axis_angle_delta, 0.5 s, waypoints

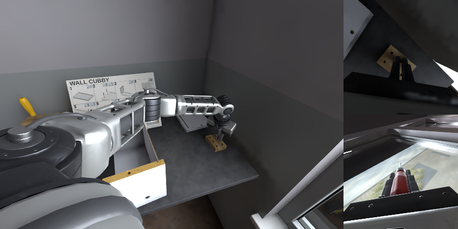R 272 -397 1043, -4 -71 70, -46 -61 -64, 27. L 598 243 839, 24 1 -97, 4 -100 0, 7. Base. Head 46 35. Camera 102 63 1311, 57 58 -58, 71 -70 0

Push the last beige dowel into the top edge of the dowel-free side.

right position: 0.0 0.0 0.0; gripper: 1.7
left position: 0.0 0.0 2.2; gripper: 0.0
base: 0.0 0.0 0.0
head: -0.1 0.0
